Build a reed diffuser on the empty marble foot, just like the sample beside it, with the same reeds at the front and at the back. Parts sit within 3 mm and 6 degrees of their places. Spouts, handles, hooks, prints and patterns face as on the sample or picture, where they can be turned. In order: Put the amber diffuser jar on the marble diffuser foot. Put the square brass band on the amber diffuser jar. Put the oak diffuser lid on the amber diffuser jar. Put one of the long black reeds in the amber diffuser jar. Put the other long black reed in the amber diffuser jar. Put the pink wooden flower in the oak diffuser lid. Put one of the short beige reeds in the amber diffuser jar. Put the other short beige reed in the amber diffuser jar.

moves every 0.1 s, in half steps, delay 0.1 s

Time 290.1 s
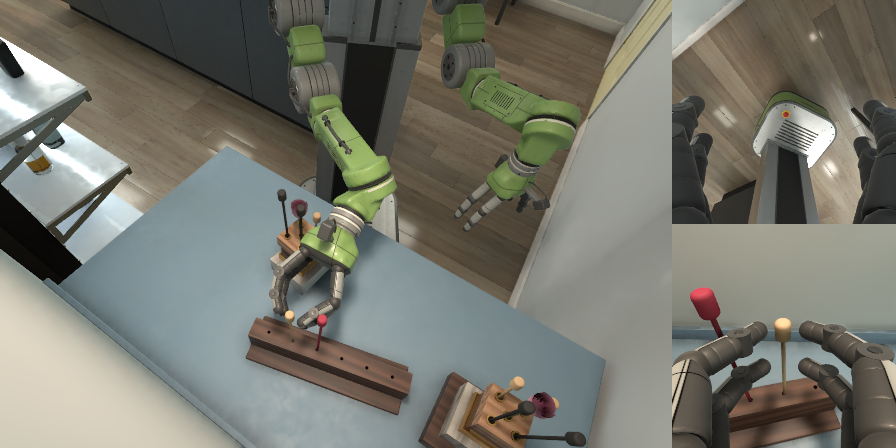C556 R495644298454531417413500549026t519479647i518521646m482520647r482480647e499633423 L602670371500600500408500461126t518574647i518426647m482426647r482574647e587628444

Rt500503500i500498500m500497500r500504500
R500498500t500506500i500495500m500495500r500506500
hold
Rt500506500i500495500m500495500r500506500
Rt500506500i500495500m500495500r500506500
Rt500506500i500495500m500495500r500506500
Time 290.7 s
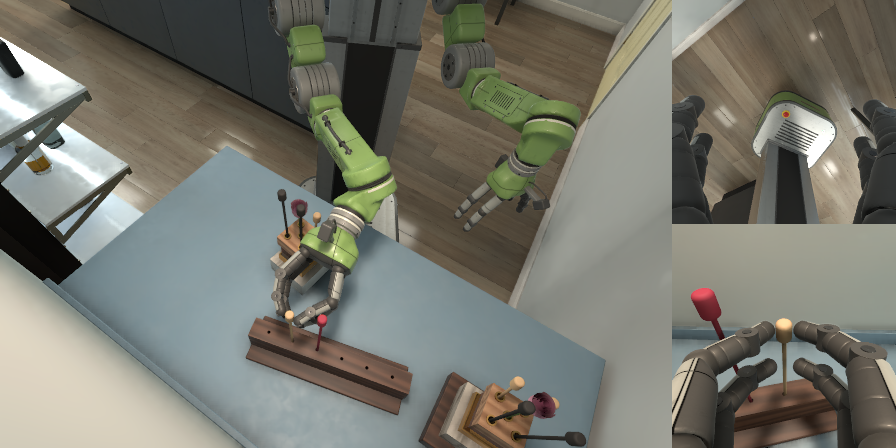C556 R495644298454531417413500549012t519487647i518515647m482514647r482487647e499633423 L602670371500600500408500461126t518574647i518426647m482426647r482574647e587628444

Rt500501500i500500501m500495500r500506500
Ri500500499m500495500r500506499
Ri500500499m500495500r500505499
Rm500495500
Rt500503499i500496499m500498499r500502499
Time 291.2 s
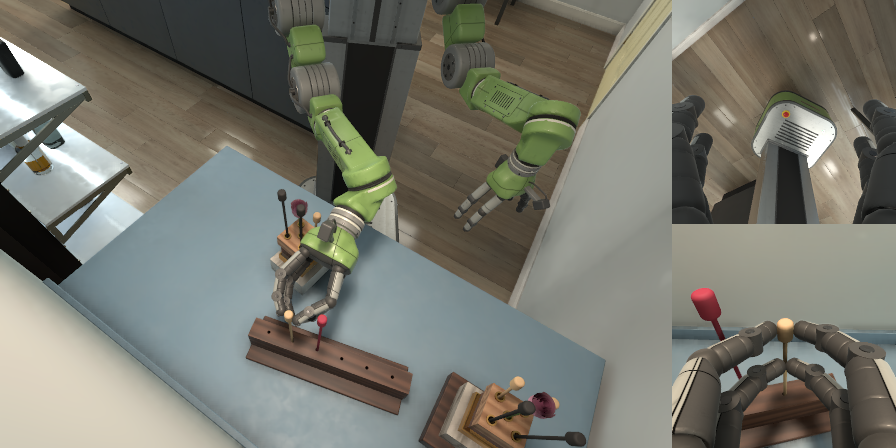C556 R495644298454531417413500549013t519487647i518516647m482508647r482494647e499633423 L602670371500600500408500461126t518574647i518426647m482426647r482574647e587628444

Rt500507497i500491497m500493496r500507496
hold
Ri500491497r500507497
hold
hold
hold
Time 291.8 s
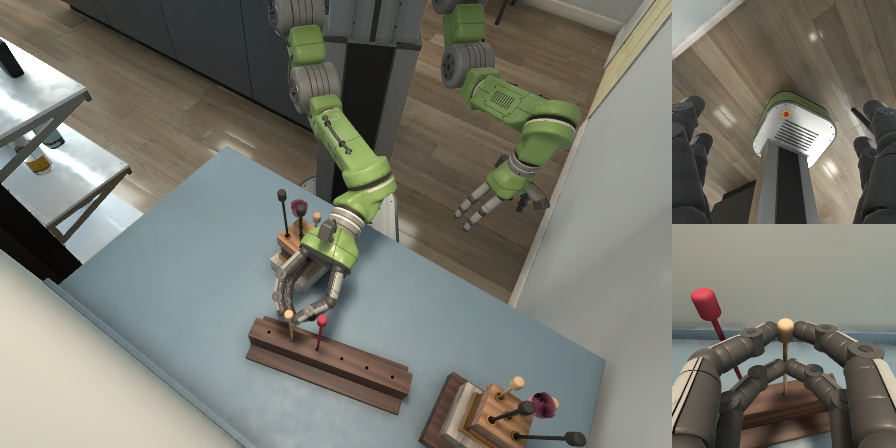C556 R495644298454531417413500549010t519489646i518514646m482507646r482495646e499633423 L602670371500600500408500461126t518574647i518426647m482426647r482574647e587628444

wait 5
R498476502
R498452504
R498434504
R502426508
R524432520508502494500
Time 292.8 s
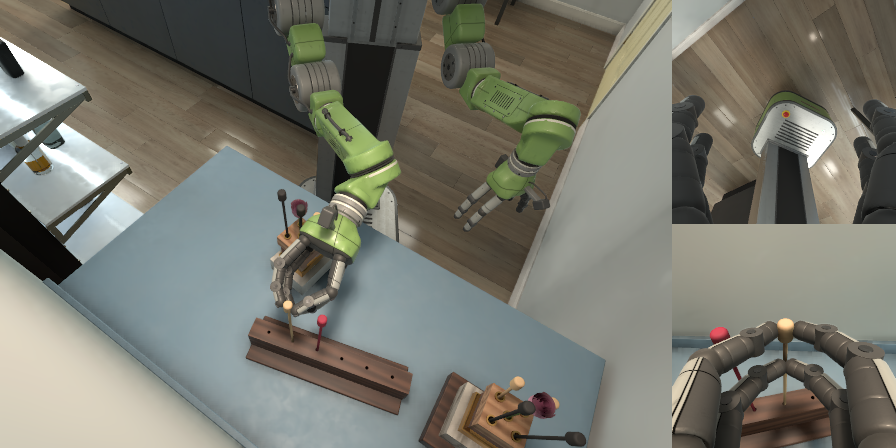C556 R495633298454531417413500549010t519489646i518514646m482507646r482495646e500631422 L602670371500600500408500461126t518574647i518426647m482426647r482574647e587628444

R552448534518502490500
R576464548524504486500
R588478556528504482500
R594482560530504482500
R590482564530504482500
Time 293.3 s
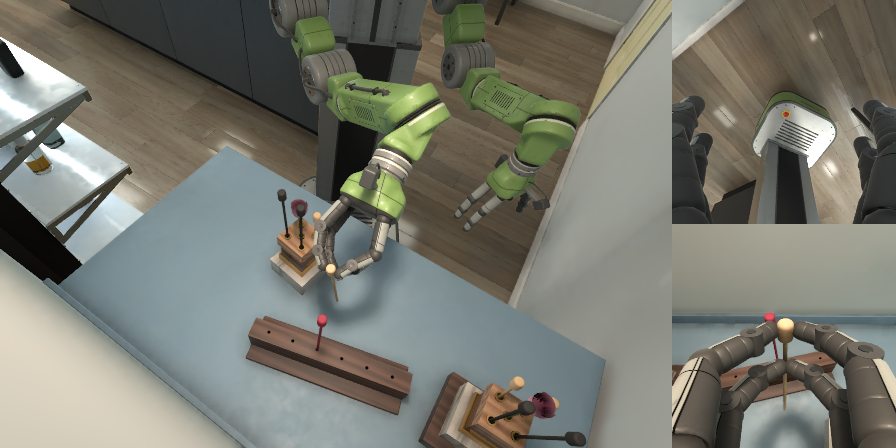C556 R513623310457551426414501551010t519489646i518514646m482507646r482495646e507623419 L602670371500600500408500461126t518574647i518426647m482426647r482574647e587628444

R578476576528502482500
R560470588522500486500
R526462596510496492500
R492458600500494498500
R462456598492492504500
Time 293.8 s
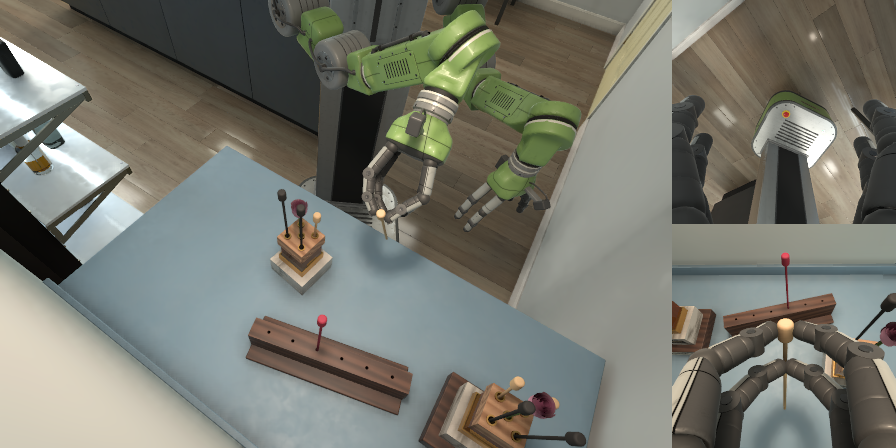C556 R529616332465567435413502550010t519489646i518514646m482507646r482495646e513615423 L602671371499600500408500461126t518574647i518426647m482426647r482574647e587628444

R442456590484490508500
R426460580478492512500
R418466568474496516500
R412482540470504518500
R412498508468510518500
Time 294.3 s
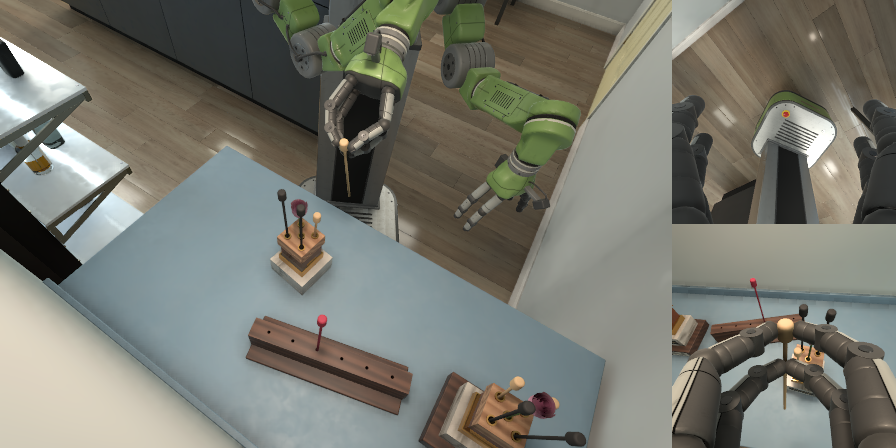C556 R512605352465550421409503542010t519489646i518514646m482507646r482495646e500624444 L602670372499600500408500461126t518574647i518426647m482426647r482574647e587628444

R422512484470514516500
R438520474476514514500
R462526480484510510500
R482526492492506506500
R494516500
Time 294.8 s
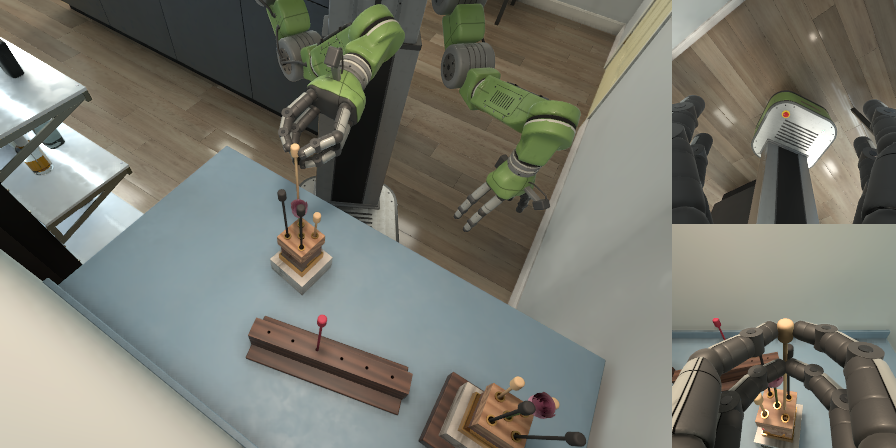C556 R495609348452529417414502550010t519489646i518514646m482507646r482495646e491634453 L602670371500600500408500461126t518574647i518426647m482426647r482574647e587628444

hold
hold
hold
R506504510
R512508516
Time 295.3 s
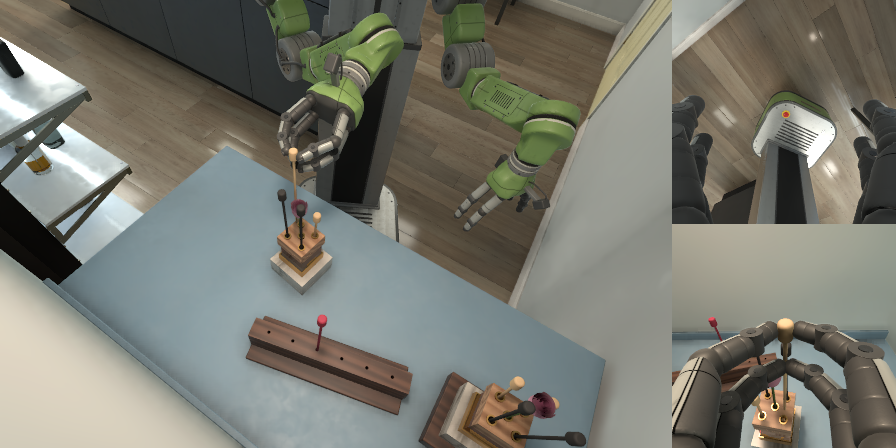C556 R495610348452528417414502551010t519489646i518514646m482507646r482495646e491635454 L602670371500600500408500461126t518574647i518426647m482426647r482574647e587628444

R512512512
R506518506
R502524502500500502500
R500530500
R498540500
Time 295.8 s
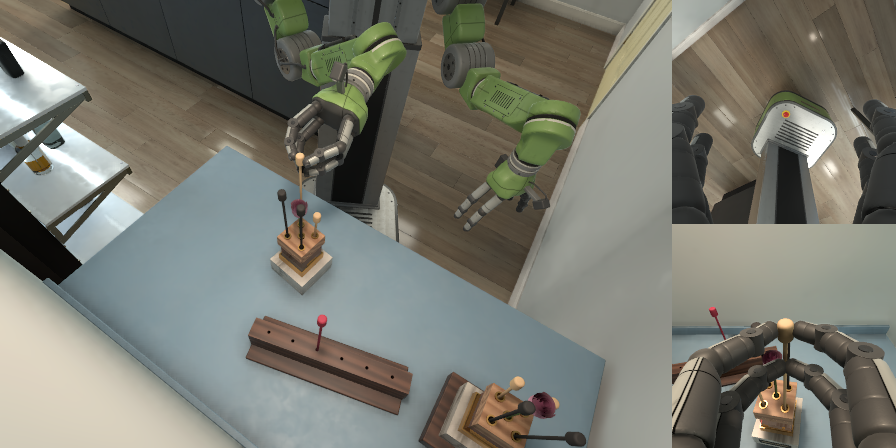C556 R497615350451527417414501551010t519489646i518514646m482507646r482495646e490636456 L602670371500600500408500461126t518574647i518426647m482426647r482574647e587628444

R498550500
R500554498
R500554498
R500554498
R500554498
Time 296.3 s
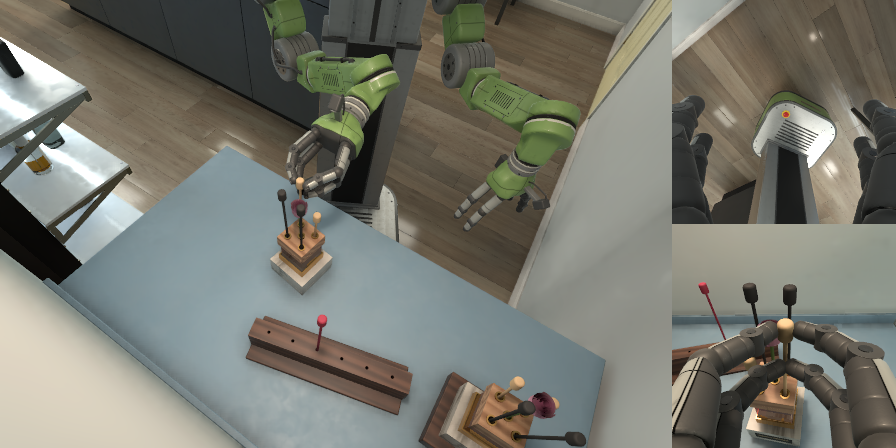C556 R497631349451527417414501551010t519489646i518514646m482507646r482495646e487639461 L602670371500600500408500461126t518574647i518426647m482426647r482574647e587628444

R500548500
R498542500
R498530500
R500518502
R500508502
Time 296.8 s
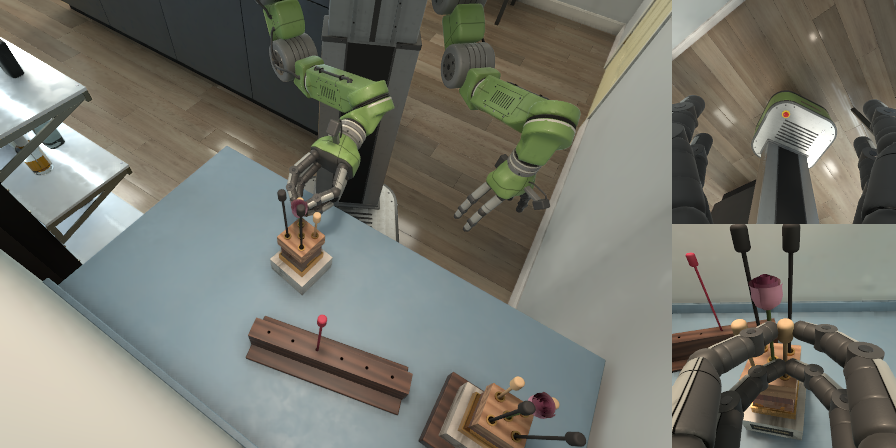C556 R497641348451527417414501551010t519489646i518514646m482507646r482495646e486641462 L602670371500600500408500461126t518574647i518426647m482426647r482574647e587628444

R500502502
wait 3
Rt500504499i500493497m500495498r500505498
Rt500501499i500498499m500498499r500502499
Rt500499500i500501500m500501500r500499500
Rt500499500m500501500
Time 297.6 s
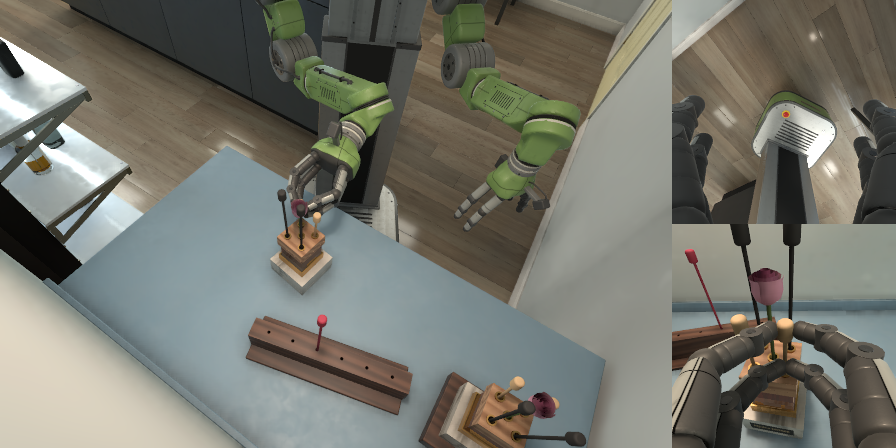C556 R497641348451527417414501551010t519489647i518515646m482507646r482495646e486641462 L602670371500600500408500461126t518574647i518426647m482426647r482574647e587628444

Rt500498500i500502500m500502500r500498500
Rt500498500i500503500m500502500r500497500
Rt500494500i500506500m500507500r500492500
Rt500493500i500507500m500510500r500488500
Ri500504500m500509500r500489500
Ri500501500
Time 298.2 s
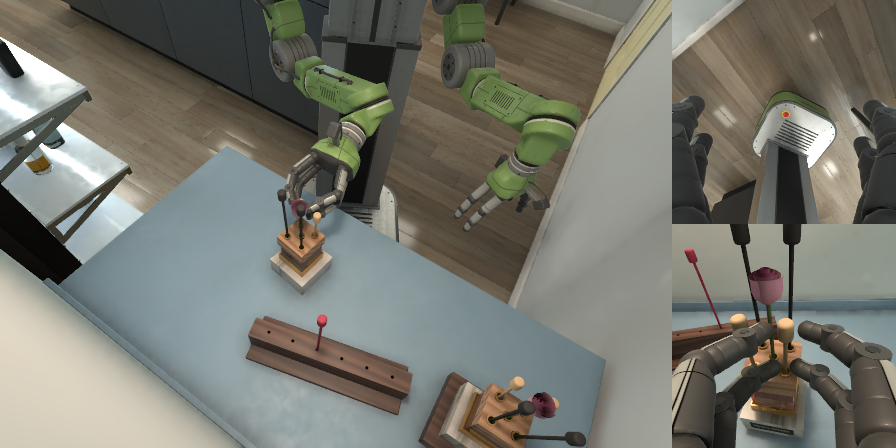C556 R497642348451527417414501551025t519481647i518522647m482516646r482485646e486641462 L602670371500600500408500461126t518574647i518426647m482426647r482574647e587628444

Ri500498500r500496501
hold
R500498504
R508496518
R518492534
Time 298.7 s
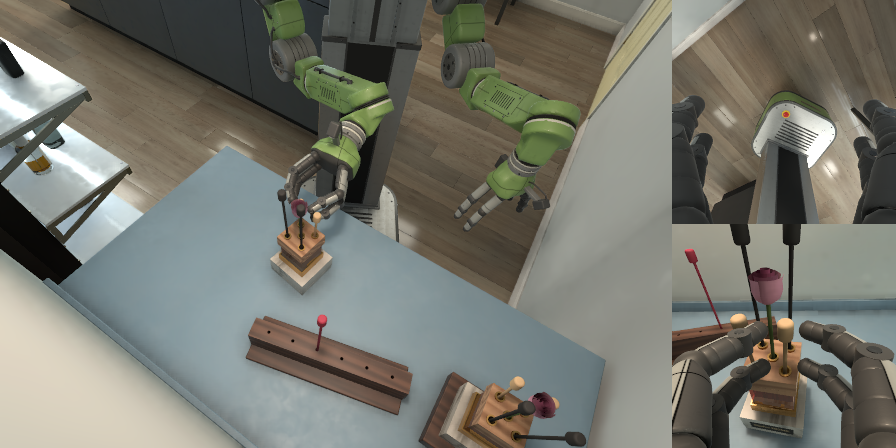C556 R498641349451527417414501551025t519479647i518520647m482520646r482479647e485641463 L602670371500600500408500461126t518574647i518426647m482426647r482574647e587628444

R524488550
R526484558
R526484558
R522484554
R516488540
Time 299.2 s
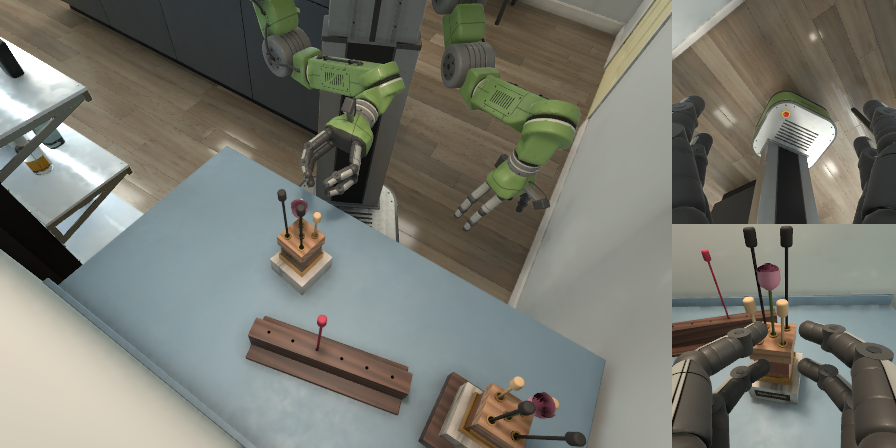C556 R505638363452527417414501551025t519479647i518520647m482520646r482479647e481640466 L602670371500600500408500461126t518574647i518426647m482426647r482574647e587628444

R510492526
R504496514
hold
R500498502
hold
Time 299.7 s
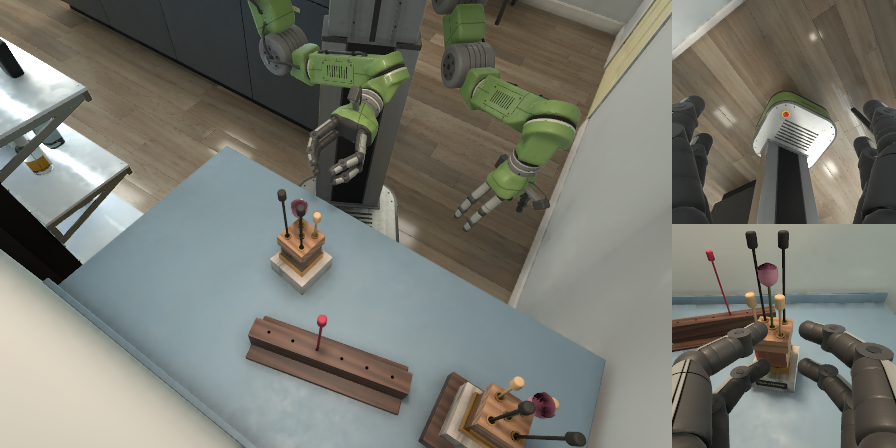C556 R506637367451527417414501551025t519479647i518520646m482520646r482479647e480639467 L602670371500600500408500461126t518574647i518426647m482426647r482574647e587628444

Rt500497500i500503500m500503501r500497500
Rt500492500i500508500m500509501r500492500
Rt500487500i500514500m500514500r500487500
Rt500484500i500517500m500517500r500483500
Rt500485500i500516500m500516500r500484500
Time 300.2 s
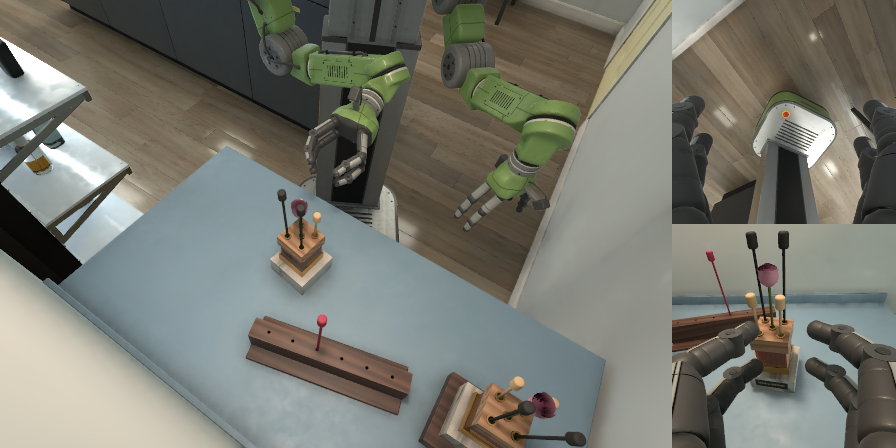C556 R506637367451527417414501551045t519469647i518530647m482529647r482470647e480639467 L602670371500600500408500461126t518574647i518426647m482426647r482574647e587628444

Rm500511500
hold
hold
hold
hold
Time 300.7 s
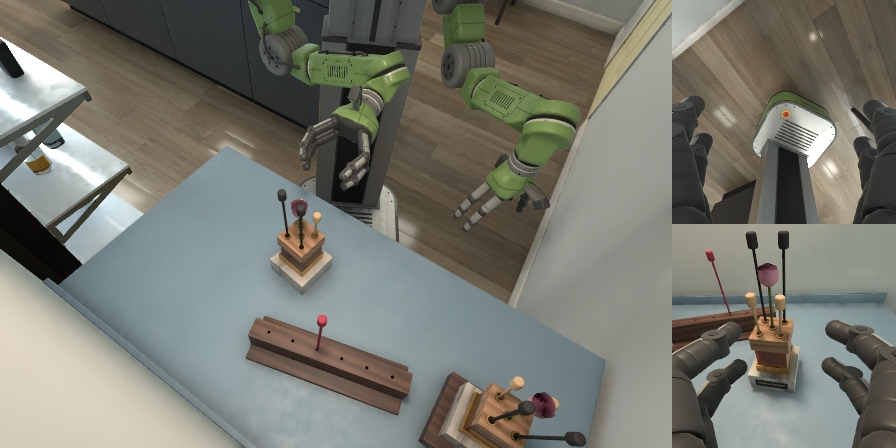C556 R506637367451527417414501551070t519457647i518543647m482543647r482457647e480639467 L602670371500600500408500461126t518574647i518426647m482426647r482574647e587628444

hold
hold
hold
hold
hold
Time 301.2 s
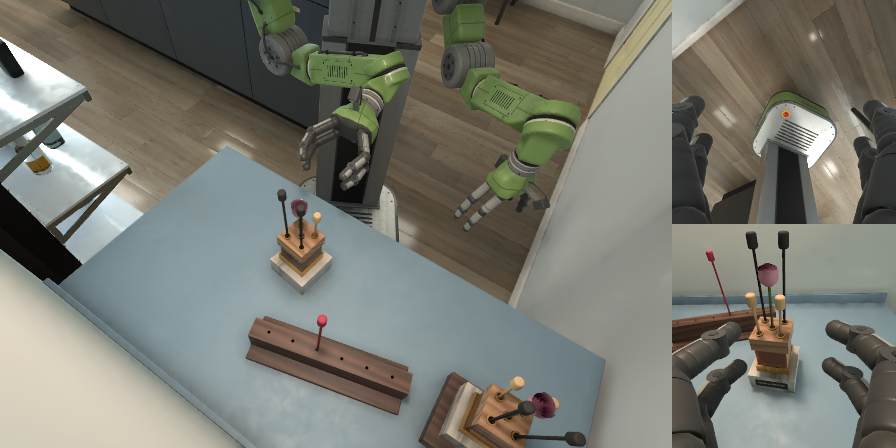C556 R506637367451527417414501551070t519457647i518543647m482543647r482457647e480639467 L602670371500600500408500461126t518574647i518426647m482426647r482574647e587628444

done
